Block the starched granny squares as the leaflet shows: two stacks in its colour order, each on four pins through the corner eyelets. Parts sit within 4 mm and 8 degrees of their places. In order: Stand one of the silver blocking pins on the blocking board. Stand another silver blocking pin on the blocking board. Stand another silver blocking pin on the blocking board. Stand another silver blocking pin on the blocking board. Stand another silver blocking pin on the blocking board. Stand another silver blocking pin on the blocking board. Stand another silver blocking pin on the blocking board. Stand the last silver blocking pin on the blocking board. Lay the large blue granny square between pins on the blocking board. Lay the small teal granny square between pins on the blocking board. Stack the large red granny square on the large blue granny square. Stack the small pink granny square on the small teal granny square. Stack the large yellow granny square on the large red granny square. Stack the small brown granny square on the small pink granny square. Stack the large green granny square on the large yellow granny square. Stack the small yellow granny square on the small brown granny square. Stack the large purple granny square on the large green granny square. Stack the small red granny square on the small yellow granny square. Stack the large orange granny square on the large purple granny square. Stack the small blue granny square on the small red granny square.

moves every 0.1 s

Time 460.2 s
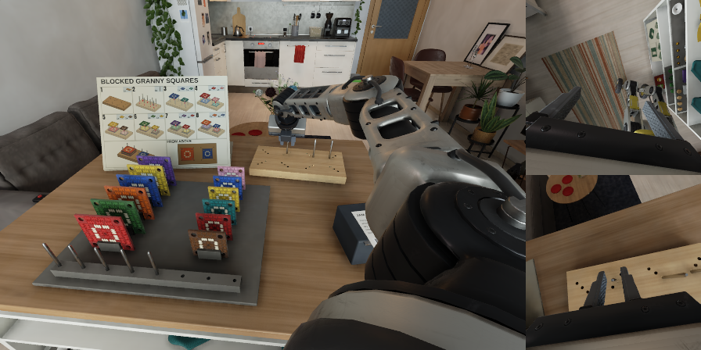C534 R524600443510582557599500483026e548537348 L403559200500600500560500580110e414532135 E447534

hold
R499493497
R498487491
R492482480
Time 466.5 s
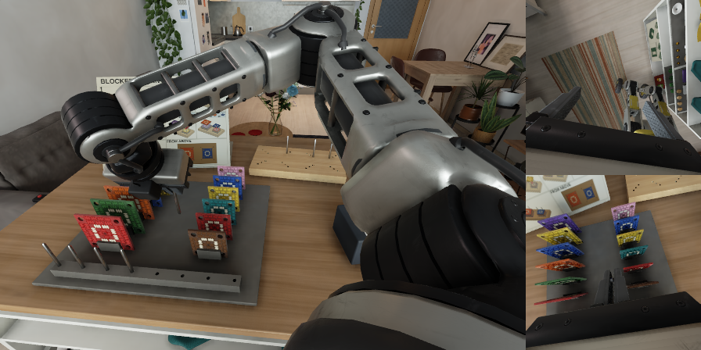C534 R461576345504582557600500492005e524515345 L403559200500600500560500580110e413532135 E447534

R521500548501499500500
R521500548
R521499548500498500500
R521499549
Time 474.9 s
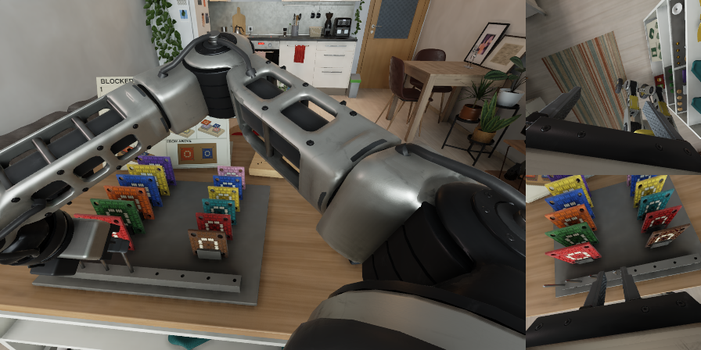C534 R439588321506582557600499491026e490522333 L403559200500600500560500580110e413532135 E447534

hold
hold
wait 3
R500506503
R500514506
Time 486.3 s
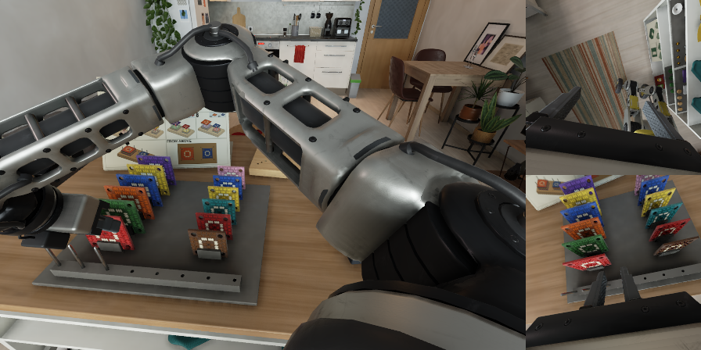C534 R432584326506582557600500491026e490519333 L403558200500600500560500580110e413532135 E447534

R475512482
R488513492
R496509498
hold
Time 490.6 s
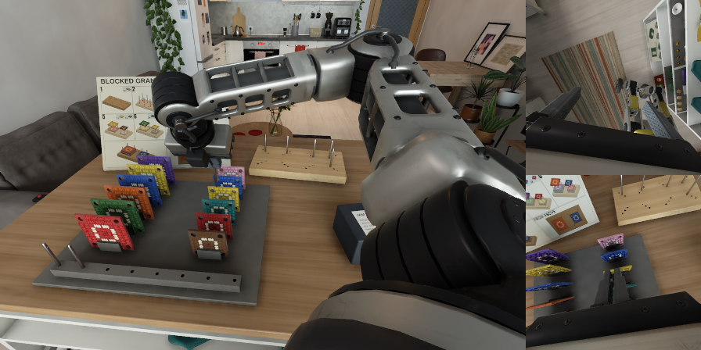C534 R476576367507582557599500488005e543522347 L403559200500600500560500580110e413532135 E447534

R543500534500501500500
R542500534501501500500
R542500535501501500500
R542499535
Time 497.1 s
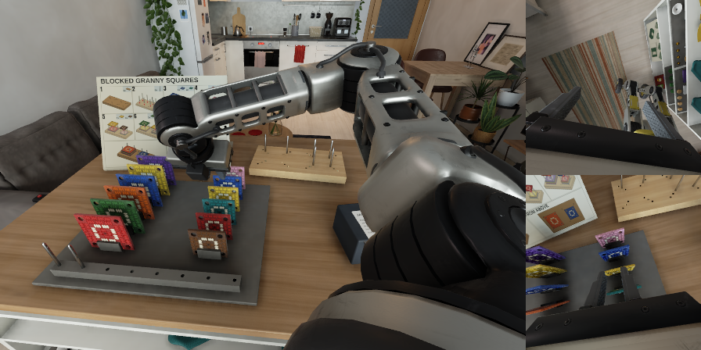C534 R473583367508582557599499487026e541526348 L403558200500600500560500580110e413532135 E447534

R455499467499498500500e450488499
R455498468e449491495
R455499467e448494491
R455499467500499501500
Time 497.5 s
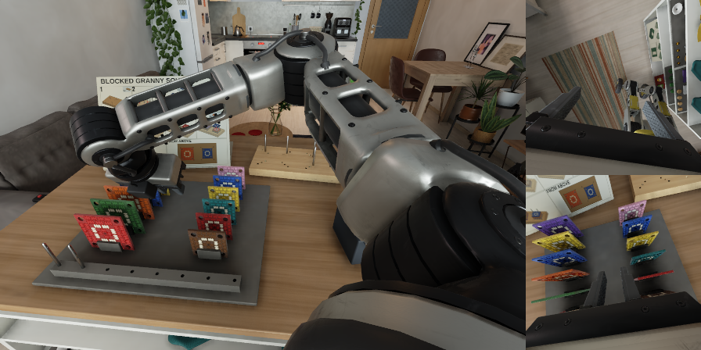C534 R453583352507582557599499489026e518522346 L403559200500600500560500580110e413532135 E447534

R456498467
R456498467500499500500
R455499467500498500500
R455500467
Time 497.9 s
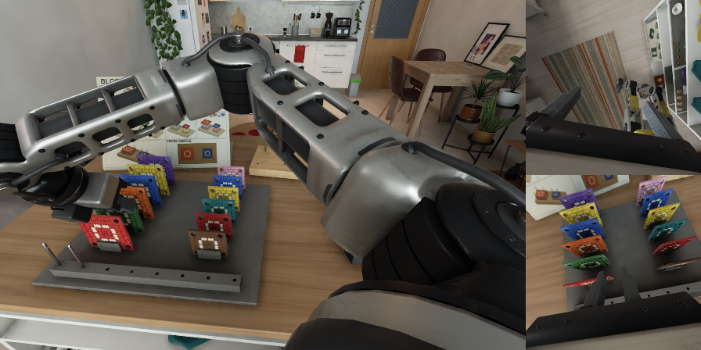C534 R433582338506582557600499490026e496522338 L403558200500600500560500580110e413532135 E447534

R456500468
R459504470
R463508473
R475512482
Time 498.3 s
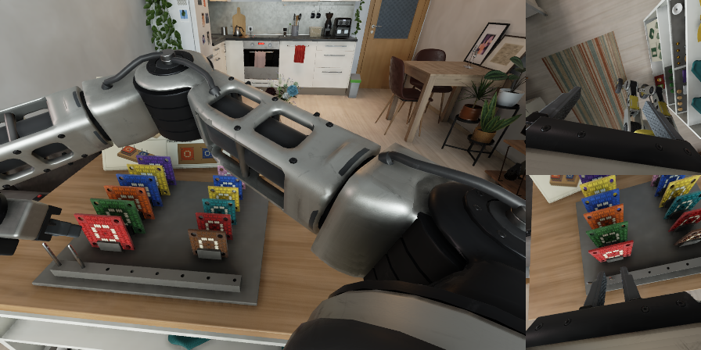C534 R416585325506582557600499490026e479525324 L403558200500600500560500580110e414532135 E447534

R488513492
R496509498
R499503500
R500501500500499500500
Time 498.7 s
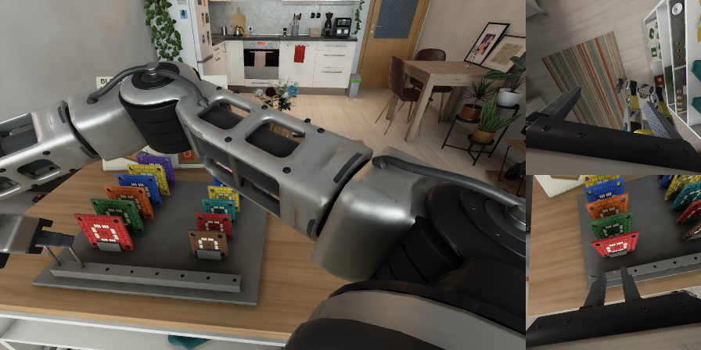C534 R414588324506582557600500491026e476528321 L403558200500600500560500580110e413532135 E447534

hold
hold
hold
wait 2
R501506503
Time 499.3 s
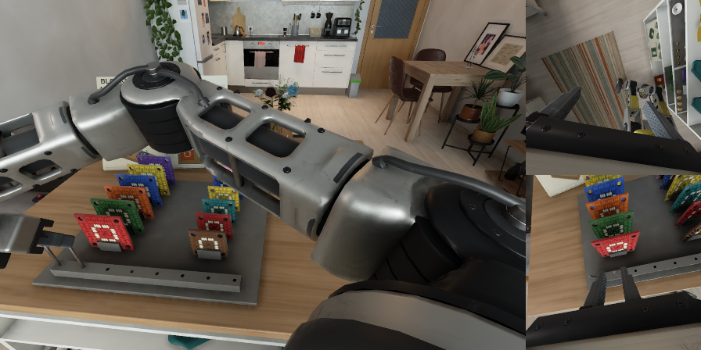C534 R414588324505582557600500491026e476528321 L403558200500600500560500580110e413532135 E447534

R501513506
R501521508
R501524509500500501500
R501522507
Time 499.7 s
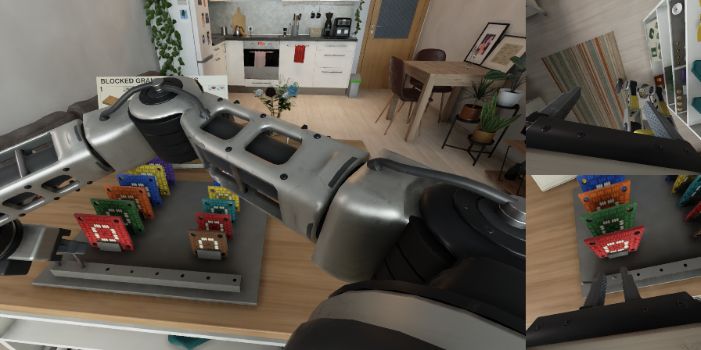C534 R415597327505582557600500491026e476532323 L403558200500600500560500580110e414532135 E447534

R500516505
R500509502
hold
hold
R500499500500500500474
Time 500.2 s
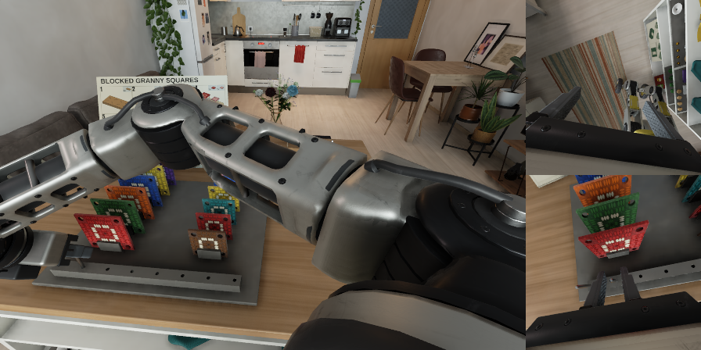C534 R415601328505582557600500491026e476534323 L403558200500600500560500580110e413532135 E447534

hold
hold
hold
hold
hold
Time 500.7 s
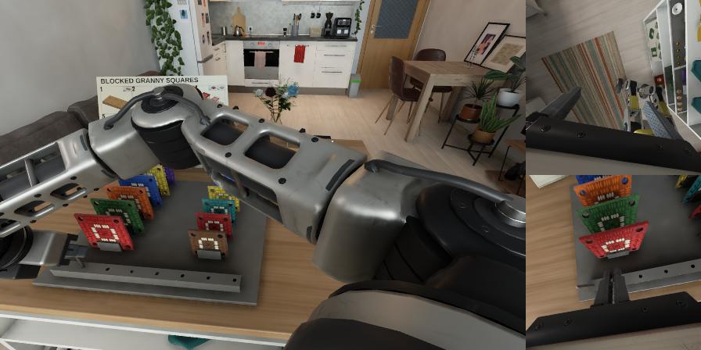C534 R415600328505582557600500491005e476534323 L403558200500600500560500580110e413532135 E447534

R500493500
R500484500
R500472500
R501463500
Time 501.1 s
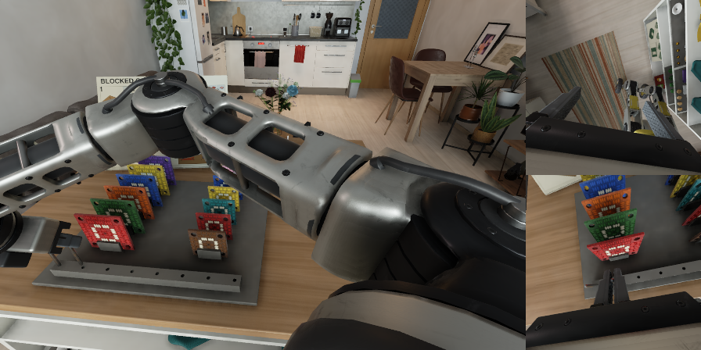C534 R415591328505582557600500491005e477531323 L403558200500600500560500580110e414532135 E447534

R501455501
R504454503
R515461513500501500500
R526471524
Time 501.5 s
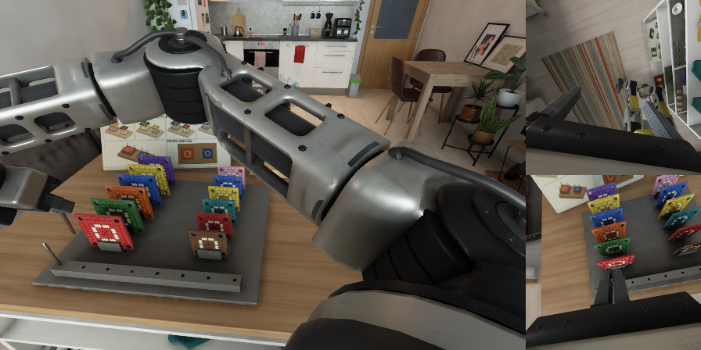C534 R420573332505582557600501491005e482521326 L403559200500600500560500580110e414532135 E447534

R534483531500501500500
R537492534
R539497536500501499500
R539499536500502499500
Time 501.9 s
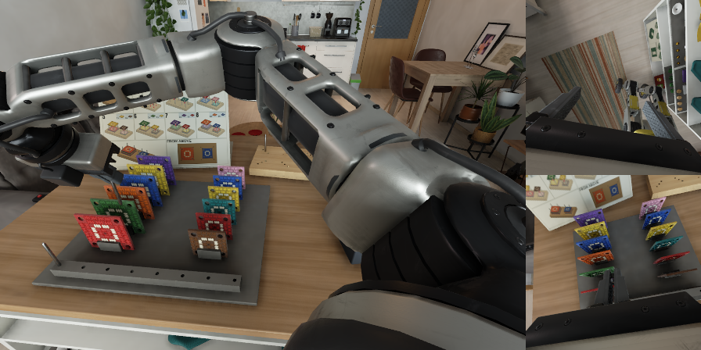C534 R436570347506582557599500490005e499517338 L403558200500600500560500580110e414532135 E447534

R539500535
R539500535
R539500536500501500500
R539500536e543502510
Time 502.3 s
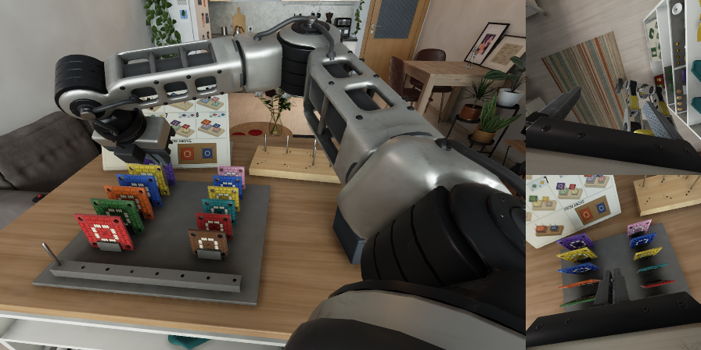C534 R453570363506582557599501488005e518519345 L403558200500600500560500580110e413532135 E447534

R539500535
R539500535500501499500
R539500535
R539500536501502500500
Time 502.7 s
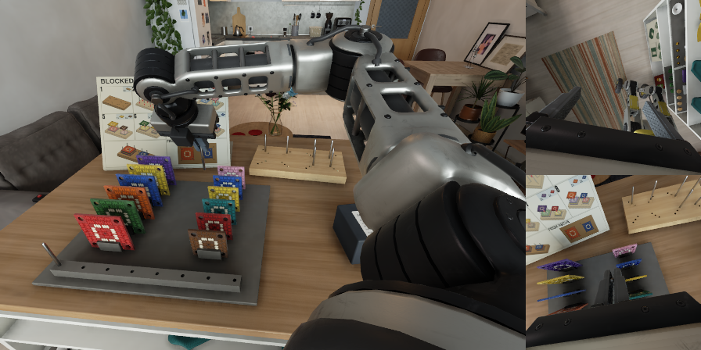C534 R470570378507582557599500487005e536521348 L403558200500600500560500580110e414532135 E447534

R540500536
R540500535
R539500535500501500500
R538499536
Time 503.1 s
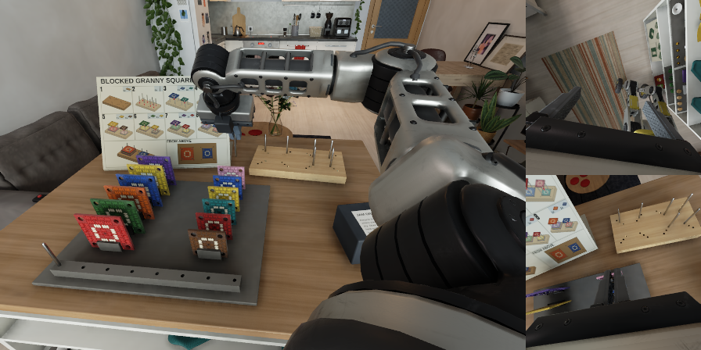C534 R488570394508582557599500485005e552527347 L403558200500600500560500580110e413532135 E447534

R539499536
R539500535500501500500
R539501535
R539502535501501499500
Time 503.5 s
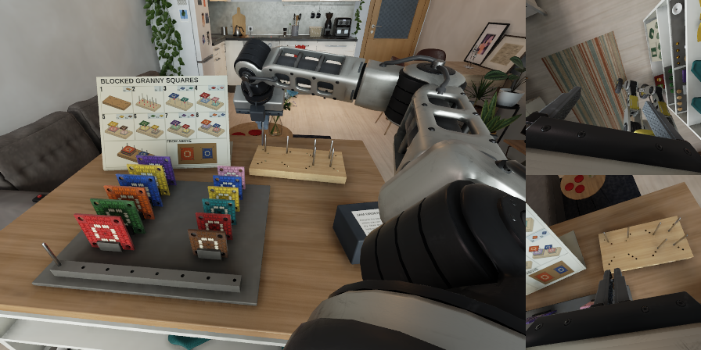C534 R505570410509582556599500484005e562531344 L403558200500600500560500580110e414532135 E447534

R538505534
R535510532500501500500
R528521526
R521531518
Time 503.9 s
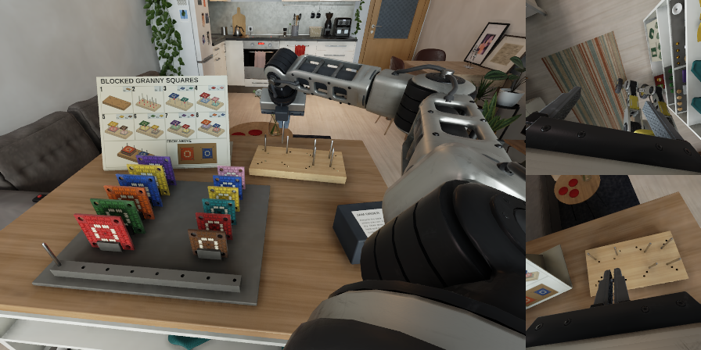C534 R519577423510582556599500483005e566534342 L403558200500600500560500580110e413532135 E447534

R511538510e501502498
R503539503
R499530500
R500520499
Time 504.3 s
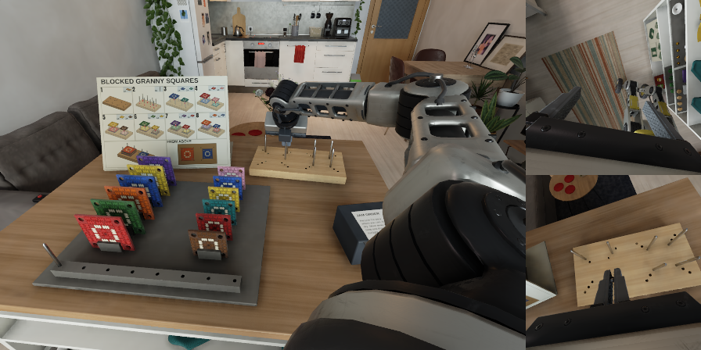C534 R521591424510582557599500483005e566536342 L403559200500600500560500580110e414532135 E447534

R500509499
hold
hold
R500500500
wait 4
R500501500
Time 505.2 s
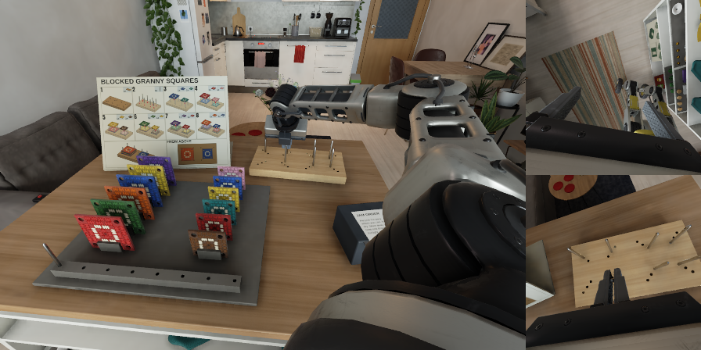C534 R521593424510582557599500483005e566536342 L403559200500600500560500580110e414532135 E447534

R499503500
R499504500
R500505500
R501505500
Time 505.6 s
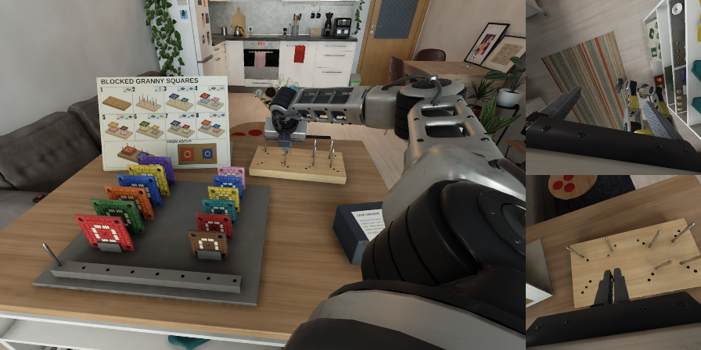C534 R521595424510582557599500483005e565536343 L403559200500600500560500580110e414532135 E447534

R500505500
R500505500
R500505500
R500505500
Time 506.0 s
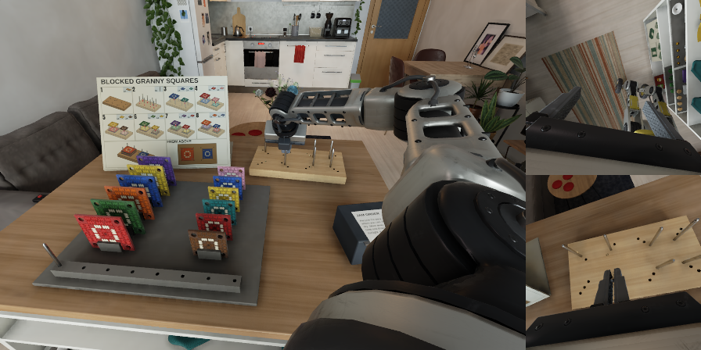C534 R521598424510582557599500483005e565537343 L403559200500600500560500580110e414532135 E447534

R500505500
R500506500
R500506500
R499504500
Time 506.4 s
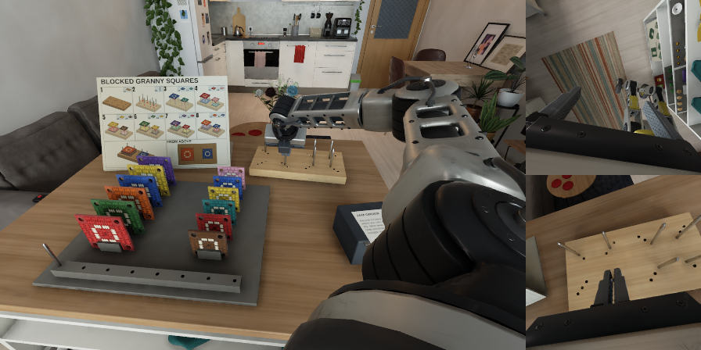C534 R521600424510582557599500483005e565537343 L403559200500600500560500580110e414532135 E447534

hold
R500500500
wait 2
R500500500500500500521
hold
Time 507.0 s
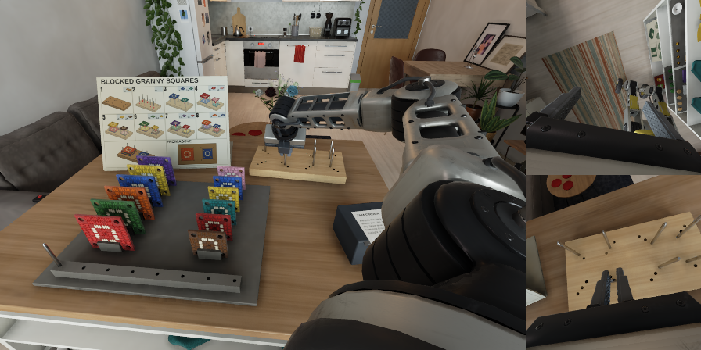C534 R521600424510582557599500483025e564537343 L403559200500600500560500580110e414532135 E447534

hold
hold
hold
hold
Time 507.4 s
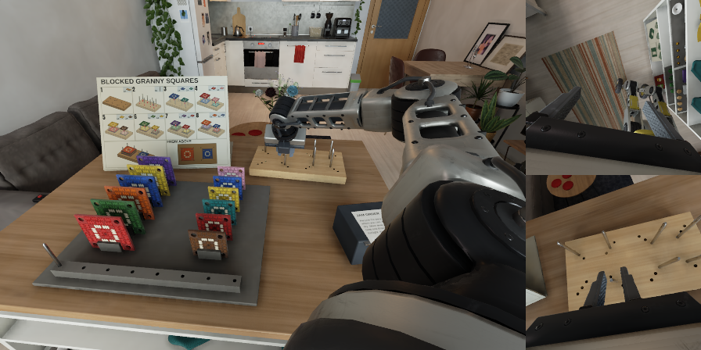C534 R521600424510582557599500483026e564537343 L403559200500600500560500580110e414532135 E447534

hold
hold
R500493498
R499485495
R497475491
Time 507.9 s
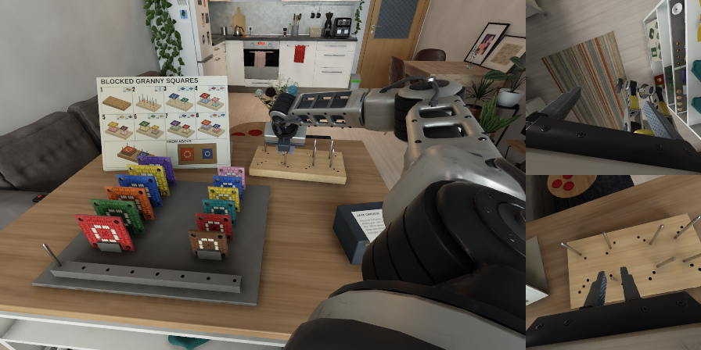C534 R521598424510582557599500484026e566537343 L403559200500600500560500580110e414532135 E447534

R493470486
R481474478
R469482471
R461490468
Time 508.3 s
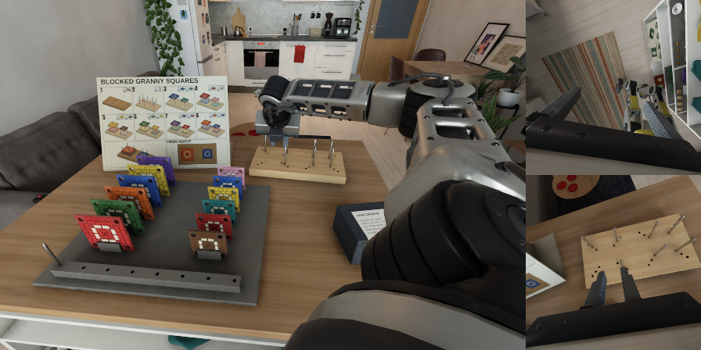C534 R515587416509582557599500484026e567536342 L403559200500600500560500580110e413532135 E447534

R460496467500500500500e482491507
R459500466500499500500e479489508
R458499467
R459499467499499500500
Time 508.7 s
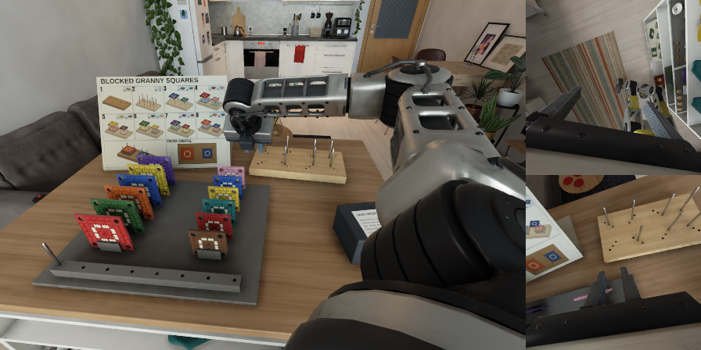C534 R494585399509581557599500484026e558531345 L403558200500600500560500580110e413532135 E447534

R459499467
R458499467500499500500
R458499466
R458499466500499500500e461489503
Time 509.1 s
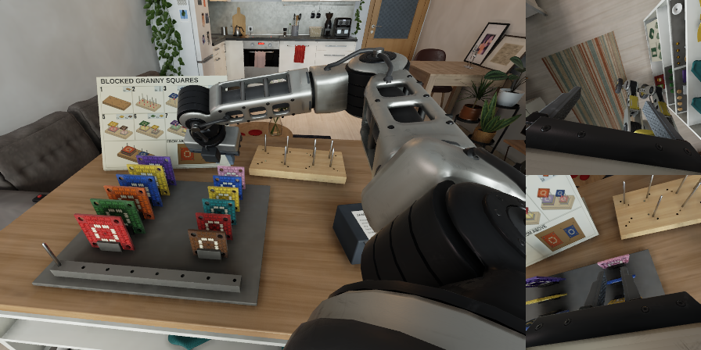C534 R476584384509582557599500486026e543528348 L403558200500600500560500580110e413532135 E447534

R459499467e458488500
R459498467499499500500
R459498467
R459499467500499501500
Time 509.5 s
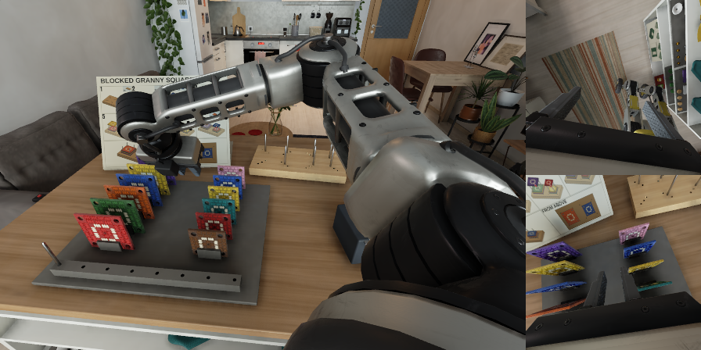C534 R458583370508582557599500487026e524523348 L403558200500600500560500580110e413532135 E447534

R458499467
R458499467500498500500
R458498467
R459499467
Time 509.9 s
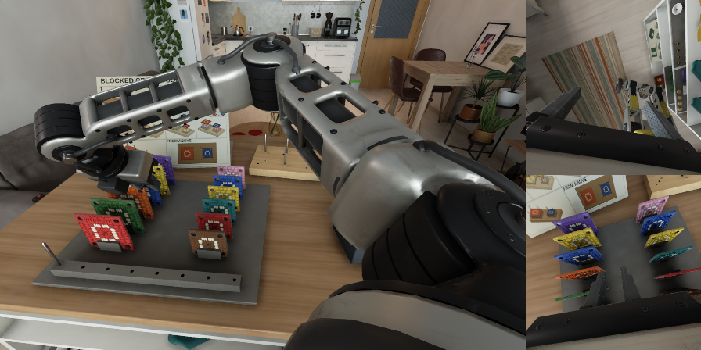C534 R440583355507582557599500489026e504523342 L403558200500600500560500580110e413532135 E447534

R459499467500499500500
R459499466
R459498467500499501500
R459499467500499501500
